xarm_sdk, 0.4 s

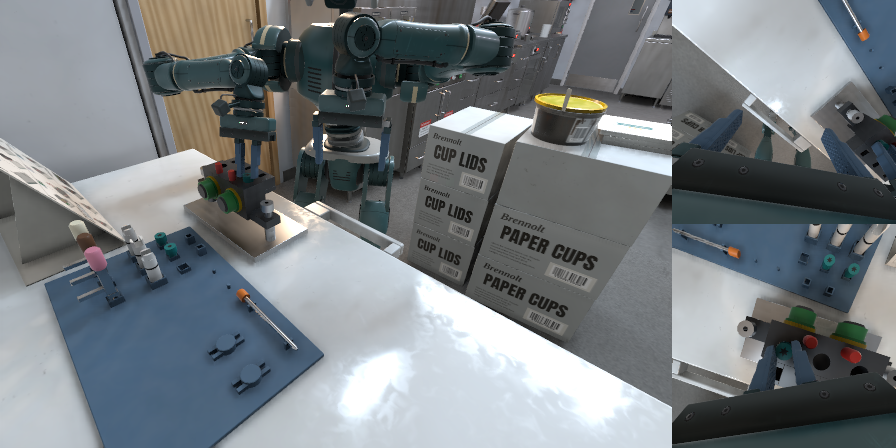R 471 -129 160, 30 -1 -95, 0 -100 1, 22. L 515 110 234, 0 0 -100, 0 -100 0, 110. Base. Camera 1113 209 498, -81 -17 -56, -21 98 2
right.set_servo_cartesian([471.1, -129.1, 159.5, 179.6, -17.7, 0.1])
right.set_gripper_position(170)
left.set_servo_cartesian([514.8, 110.1, 234.2, 180.0, 0.0, 0.0])
left.set_gripper_position(850)
base.move(0.0, 0.0, 0.0)

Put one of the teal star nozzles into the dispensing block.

right.set_servo_cartesian([471.1, -129.1, 155.7, 179.6, -17.7, 0.1])
right.set_gripper_position(0)
left.set_servo_cartesian([514.6, 110.0, 234.4, 180.0, 0.0, 0.0])
base.move(0.1, 0.1, 0.0)
